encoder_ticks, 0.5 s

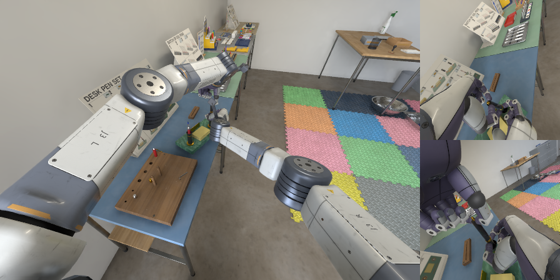R joints 69 -11 -86 35 -1 -37 156, 798 153 871, 57 70 -43, 77 -64 0, 0, tips 18 35 106, 19 55 108, 7 45 62, -10 43 56, -22 42 51. L joints 97 0 -118 30 81 -71 75, 793 149 939, 0 2 -100, -75 -66 -2, 4, tips 18 -30 107, 19 -55 109, 6 -43 75, -9 -40 66, -21 -39 59. Torso joints 632. Head 12 44. Camera 131 16 1348, 71 15 -69, 20 -98 0
2833,1919,1071,2449,2041,1632,3827,0,18,35,106,19,55,108,7,45,62,-10,43,56,-22,42,51,3150,2053,705,2386,2966,1243,2906,4,18,-30,107,19,-55,109,6,-43,75,-9,-40,66,-21,-39,59,632,2182,2545

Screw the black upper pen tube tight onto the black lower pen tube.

2832,1922,1072,2453,2043,1631,3827,0,20,50,99,23,40,96,7,44,63,-10,43,56,-21,41,51,3142,2230,840,2566,3025,1467,2381,0,19,-47,98,22,-41,98,6,-43,69,-10,-40,61,-20,-40,56,632,2182,2545
